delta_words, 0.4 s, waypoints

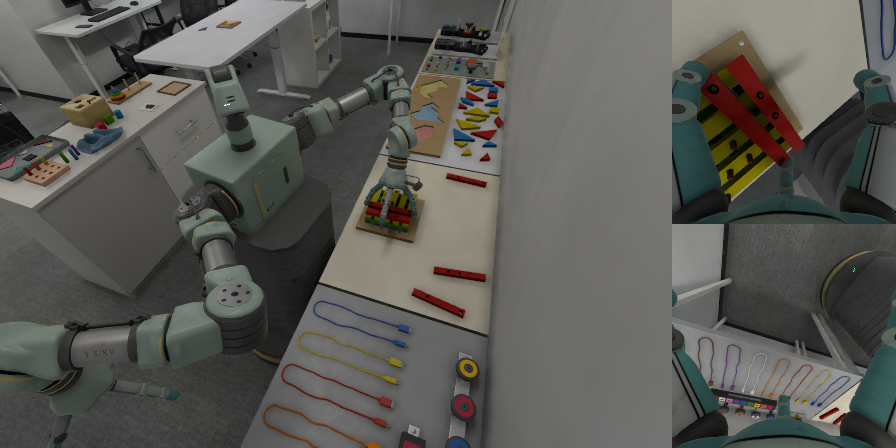R -445 641 141, 0 100 0, 50 0 87, 142, tips 0 -108 127, 96 55 129, -96 55 129. L 127 749 696, -17 89 -43, -30 -46 -83, 142, tips 0 86 143, 82 -40 141, -81 -41 141. Base. Camera 838, -4 75 66, 100 5 0

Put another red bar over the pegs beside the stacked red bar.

R right 0t500499499i500500500m500500500 L left 1 up 7 near 2t500515491i506490493m492489492 B500500500
